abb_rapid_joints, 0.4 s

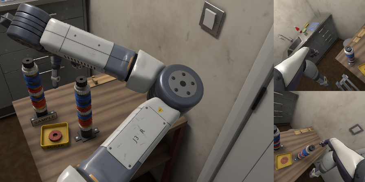R joints 105 56 -80 118 70 -115 97, 501 -290 363, 0 0 -100, 70 -71 0, 96, tips 15 -12 123, 24 106 124, 6 107 126, -10 40 66, -21 39 60. L joints 101 12 -71 78 62 -97 60, 625 -8 417, 0 0 -100, -100 0 0, 96, tips 15 12 123, 21 -106 124, 4 -106 125, -13 -107 122, -28 -104 102. Torso joints 650. Base. Camera -76 -297 828, 69 -23 -68, -25 -97 7
T_ROB_R: MoveAbsJ [104.8,55.7,-80.1,117.5,69.8,-114.6,96.7], vmax, fine, tool0;
T_ROB_R: g_MoveTo 96.0;
T_ROB_R: Set_thumb [15.2,-11.7,123.0];
T_ROB_R: Set_index [23.8,105.8,124.3];
T_ROB_R: Set_middle [6.2,106.6,125.5];
T_ROB_R: Set_ring [-9.7,40.0,65.7];
T_ROB_R: Set_little [-21.4,38.7,59.8];
T_ROB_L: MoveAbsJ [101.4,11.5,-70.5,77.6,62.3,-97.1,60.1], vmax, fine, tool0;
T_ROB_L: g_MoveTo 96.0;
T_ROB_L: Set_thumb [15.1,12.0,123.1];
T_ROB_L: Set_index [21.1,-105.7,124.2];
T_ROB_L: Set_middle [4.0,-106.2,125.3];
T_ROB_L: Set_ring [-12.5,-106.9,121.5];
T_ROB_L: Set_little [-28.1,-104.4,102.2];
Set_torso [650.1];
Set_base [0.0,0.0,0.0];

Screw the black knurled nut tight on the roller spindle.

Stop;
